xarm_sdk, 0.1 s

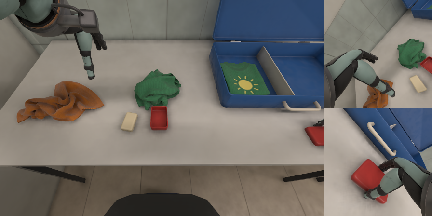R 382 -591 13, 0 0 -100, 100 0 0, 68, tips 13 1 105, 18 81 106, 3 81 105. L 452 145 290, 0 0 -100, -100 0 0, 81, tips 13 10 103, 18 -89 104, 3 -90 105. Base. Head 0 44. Camera 184 -2 496, 55 0 -83, 0 -100 0
right.set_servo_cartesian([382.2, -591.2, 12.6, -180.0, 0.1, 90.1])
right.set_gripper_position(715)
right.move_thumb(12.6, 0.8, 105.1)
right.move_index(17.8, 81.2, 106.1)
right.move_middle(3.4, 81.1, 105.2)
left.set_servo_cartesian([452.3, 144.5, 290.4, 179.8, 0.2, -90.0])
left.set_gripper_position(850)
left.move_thumb(12.8, 10.4, 103.3)
left.move_index(17.8, -89.1, 104.3)
left.move_middle(3.4, -89.6, 105.2)
base.move(0.0, 0.0, 0.0)
head.move(-0.1, 44.0)

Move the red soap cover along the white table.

right.set_servo_cartesian([381.1, -590.3, 12.7, -180.0, 0.0, 90.1])
right.set_gripper_position(560)
right.move_thumb(12.7, 10.0, 105.7)
right.move_index(17.7, 75.6, 106.8)
right.move_middle(3.4, 77.1, 105.3)
left.set_servo_cartesian([452.3, 144.4, 290.5, 179.8, 0.1, -90.0])
base.move(-0.1, 0.1, 0.0)
